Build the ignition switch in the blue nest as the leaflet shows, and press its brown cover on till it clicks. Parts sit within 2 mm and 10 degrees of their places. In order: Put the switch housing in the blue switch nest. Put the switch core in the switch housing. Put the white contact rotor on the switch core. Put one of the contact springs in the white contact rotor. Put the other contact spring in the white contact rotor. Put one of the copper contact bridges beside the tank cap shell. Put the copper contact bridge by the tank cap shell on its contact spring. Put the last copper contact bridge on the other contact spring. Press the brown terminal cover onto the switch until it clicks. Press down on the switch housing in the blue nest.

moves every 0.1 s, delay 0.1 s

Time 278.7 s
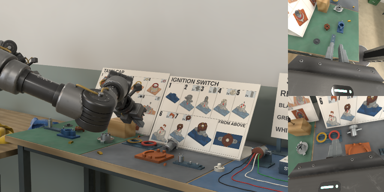C509 R501599670543565563583500444000e467563564 L383585770560564452437500422016e290534766

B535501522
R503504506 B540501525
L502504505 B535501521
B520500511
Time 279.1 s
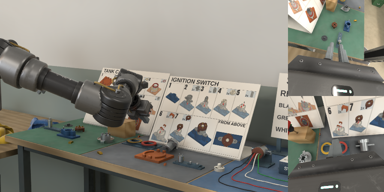C509 R507599692539565565586500449000e477564580 L383586784562564456442500418016e290534772

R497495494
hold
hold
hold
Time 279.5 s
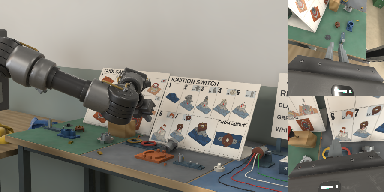C509 R508598695538565566587500450000e482563587 L383585786563564457443501418016e289534775

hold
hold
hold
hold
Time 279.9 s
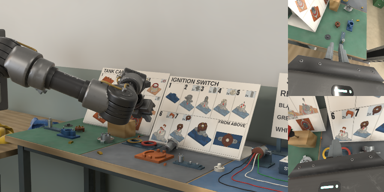C509 R509599696538565566587500450000e481564587 L383586787563564456443500418016e290534775

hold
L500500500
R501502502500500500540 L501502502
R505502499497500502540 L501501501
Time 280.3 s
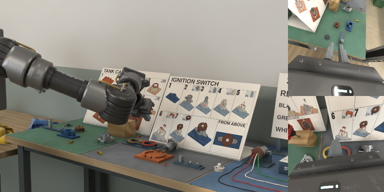C509 R508598695538565566587500450000e481563587 L383585786563564457443500418016e290534775

R508500493493501504540
R513499488489502507540
R516502486486503509531
R519503485484503511500
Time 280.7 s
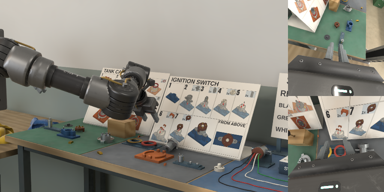C509 R512599692534574558586501449051e483560590 L383585786563564457443500418016e290534775

R521503484483503511500e508470528
R522503482483503511500e508464530
R522504481483503511500e505466531
R520505481483503511500e502468536
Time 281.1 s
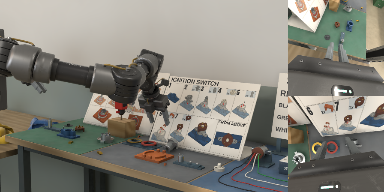C509 R520601686524589539583502445060e486549601 L383585786563564457443500418016e290534775

R519506482483503511500e499466543
R518506484483503510500e494464549
R515507485484503510500e487466558
R510509486486502509500e480473565
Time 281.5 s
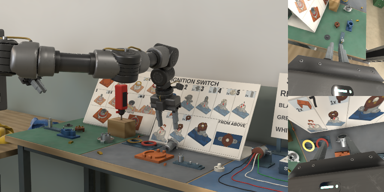C509 R527603680512597520581502442060e486536617 L383585786563564457443500418016e290534775

R508507488490502506500e474486565
R510497494e475494552
R506495498498501500500
hold
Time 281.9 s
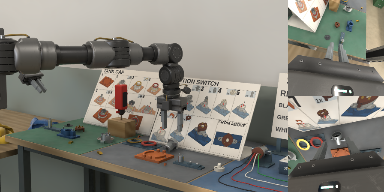C509 R531604675503600506580501440060e477529640 L383585787563564457443500418016e290534775

hold
hold
hold
R500500501
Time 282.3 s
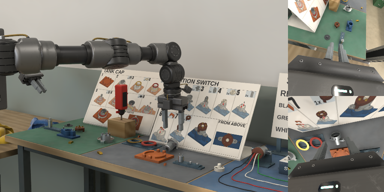C509 R531604675504600506580500439060e476529643 L383585786563564457443500418016e290534775

R500504501
R501513501e503505495
R501523501500500499500e503512493
R501527501e503514494
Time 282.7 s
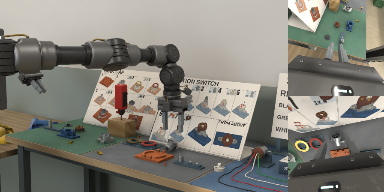C509 R531607676504600505580500440060e476530643 L382585786563564457443500418016e290534775

R501527501e501514497
R501525501e500512498
R501520501
R500515501
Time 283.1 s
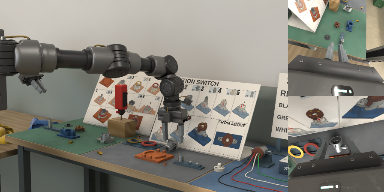C509 R532617676504600505580500439060e476535641 L383585786563564457443500418016e290534775

R501509501
R500506500
R500504500
hold
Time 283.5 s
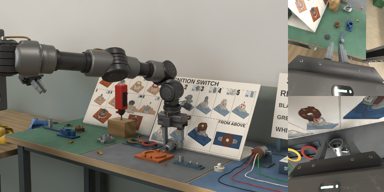C509 R532621676504600506580500439060e475538643 L383585786563564457443500418016e290534775

R500501500
hold
R500500500501500500460
R500499500501500500460
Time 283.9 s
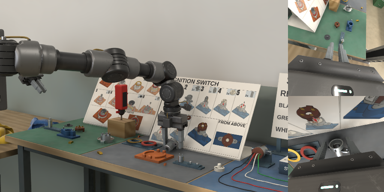C509 R532622676505600506580500439060e475539643 L383585786563564457443500418016e290534775

R500499499500500500460
R500500500500500500460
R500500500500500500490
R500500500500500500490
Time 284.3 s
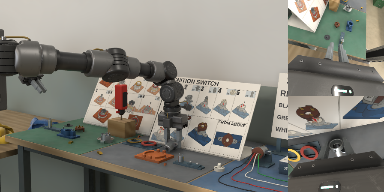C509 R532621676504600506580500439042e476539642 L383585786563564457443500418016e290534775

R500500500500500500490
hold
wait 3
R500496500
R499491500
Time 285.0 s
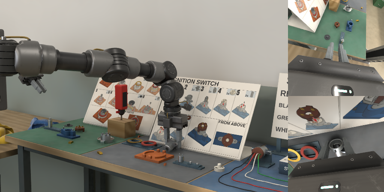C509 R532622676504600506580500439042e476539642 L383585786563564457443500418016e290535775

R497483500
R492478501501500499500e516476469
R486478503505498498500
R480481505509497496500
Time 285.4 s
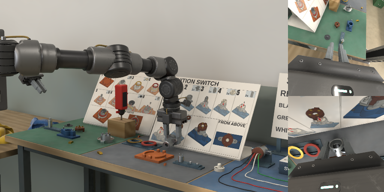C509 R531616677505600506580500439042e479533637 L383585787563564457443500418016e290534775

R478484506511497495500
R471483509513496494500
R464481512516495494500
R457481513517494493500
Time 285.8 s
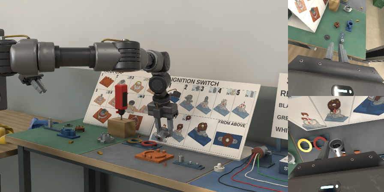C509 R522610679512597520582502443042e487529613 L383585786563564457443500418016e290534775

R455483513518494493500
R455486512517494493500
R456488512517494493500
R456491513517494493500
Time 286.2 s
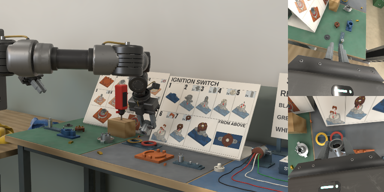C509 R505603684520588543587505450042e488531595 L383585786563564457443500418016e290534775

R455492513518494493500
R454493512518495493500
R452495511517495493500
R450498513517494493500
